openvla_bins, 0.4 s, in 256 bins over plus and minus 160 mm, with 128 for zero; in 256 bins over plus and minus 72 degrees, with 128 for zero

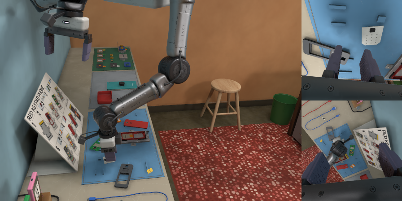R -236 -136 775, -16 92 34, -98 -18 1, 94. L -157 214 1083, 6 87 49, -4 -49 87, 36. Base. Camera 771, 2 -88 -48

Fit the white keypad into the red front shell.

128 128 128 128 128 128 255 112 119 156 122 108 114 156 128 128 128
